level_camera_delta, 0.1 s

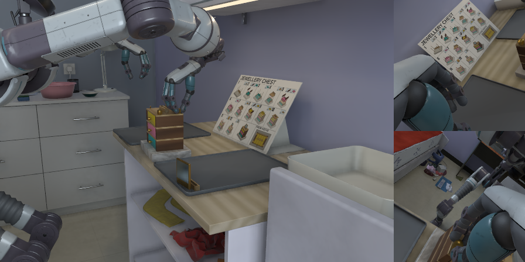R -62 205 1231, -4 100 1, -91 -3 -41, 6, tips 21 46 153, 34 73 155, 9 72 154. L -273 118 1597, 6 100 0, -100 6 8, 28, tips 22 -34 153, 34 -83 155, 9 -82 154. Base. Camera 388, 0 23 97, 100 0 0

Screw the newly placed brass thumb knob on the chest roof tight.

R500500498501558501494t504521492i498488496m499491496 L500500500500500500501t500500500i500500500m500500500 B500500500
